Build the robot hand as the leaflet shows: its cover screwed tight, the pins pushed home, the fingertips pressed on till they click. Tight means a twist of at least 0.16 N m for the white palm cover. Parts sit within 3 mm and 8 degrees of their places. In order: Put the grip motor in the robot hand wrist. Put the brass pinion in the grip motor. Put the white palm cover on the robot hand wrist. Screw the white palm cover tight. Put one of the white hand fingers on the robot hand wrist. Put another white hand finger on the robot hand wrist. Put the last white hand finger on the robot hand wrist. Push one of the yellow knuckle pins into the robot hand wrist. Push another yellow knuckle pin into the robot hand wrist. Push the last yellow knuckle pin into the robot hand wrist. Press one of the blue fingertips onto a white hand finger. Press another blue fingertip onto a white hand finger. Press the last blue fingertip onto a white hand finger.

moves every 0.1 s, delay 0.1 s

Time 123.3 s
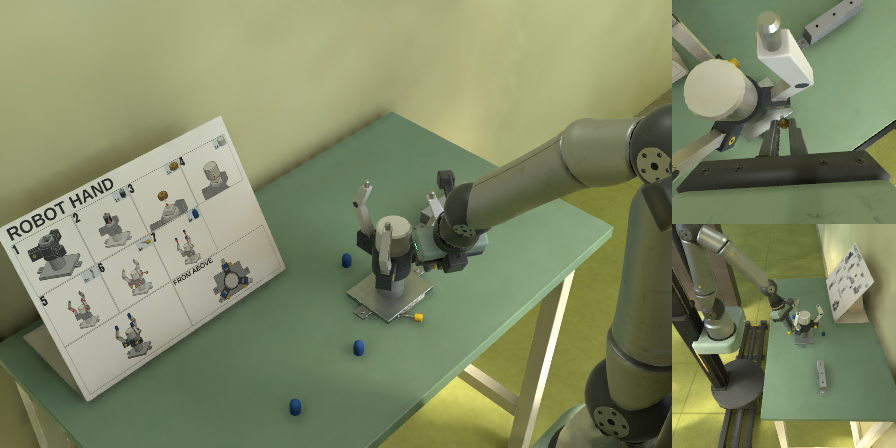C541 R543746505487590541596502526012e593631431

R520503482481505502500
R524502483474506503500
R527502484469508504500
R525504488465510503500
R523508494461510502500
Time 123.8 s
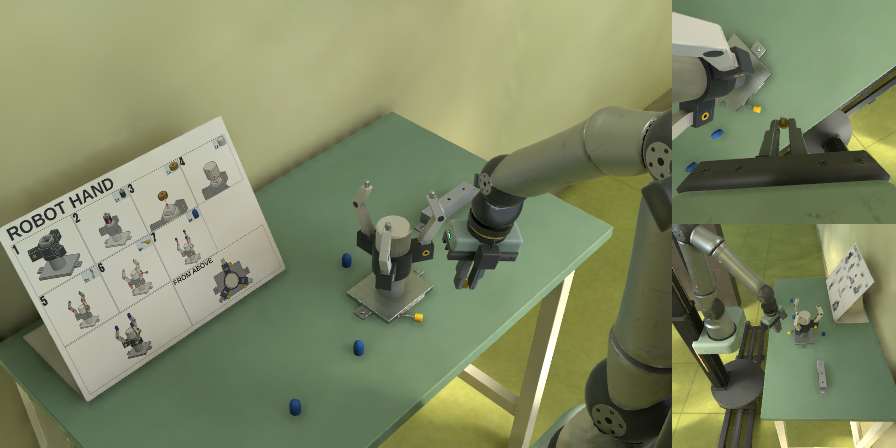C541 R556747496484599495598516507012e592631436

R516513505459510500500e460520572
R510516515459510498500e461534587
R504519522461509496500e467546589
R501520525465507496500e473555582
R499519521472505496500e482552564
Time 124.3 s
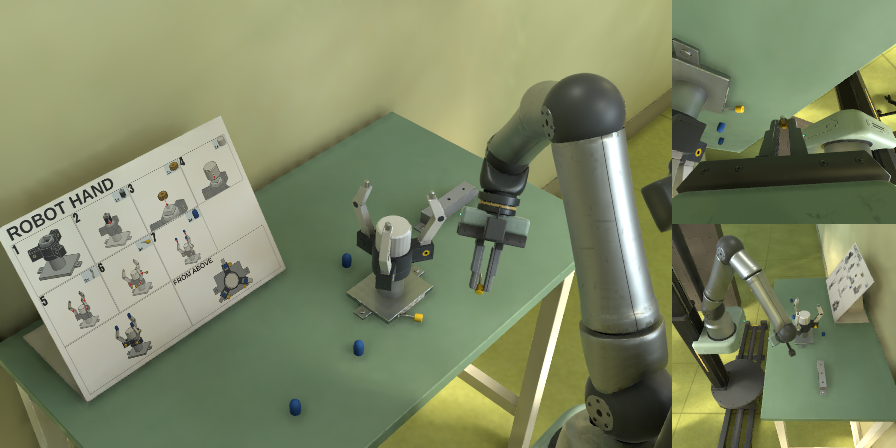C541 R561756505481572433598508480012e574651479

R499518515481503497500
R500516508490502498500
R500517504495501499500
R500513501
R500507500
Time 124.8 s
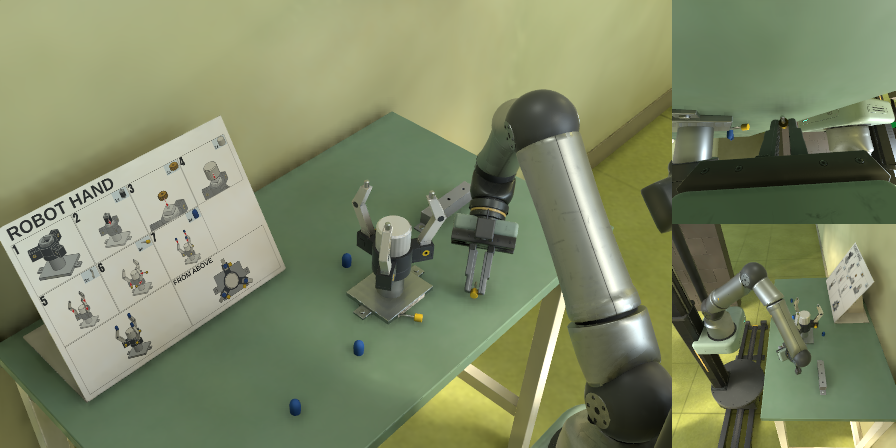C541 R561764509480557421597500476012e571665493

R500502500
R500501500
hold
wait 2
R500501500
R500501500500500500518
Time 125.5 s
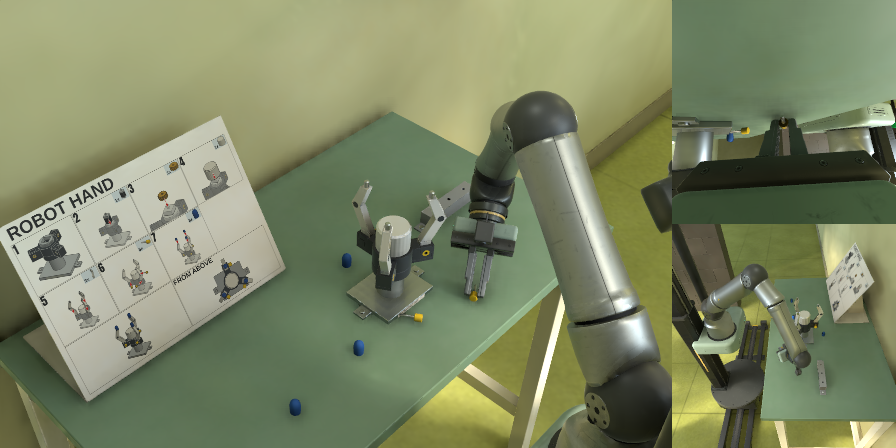C541 R561765509480558421597500476012e571666493

hold
hold
hold
R500499500
R500489500
R500478500502500499504
